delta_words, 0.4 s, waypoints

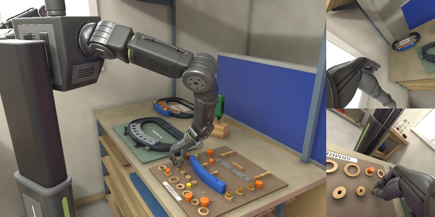R 51 575 924, 0 100 0, -98 0 18, 2, tips 12 30 105, 20 44 106, 5 46 105, -8 34 54, -18 33 49. L -522 120 1419, 0 100 0, -54 1 -84, 81, tips 13 10 103, 18 -89 104, 3 -90 105, -11 -90 102, -24 -88 86. Base. Camera 609, -1 33 94, 100 2 0

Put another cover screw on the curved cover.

R left 3 up 33 away 7 close 2t501503499i500501499m500499499r500500500l500500500 L right 0 B500500500
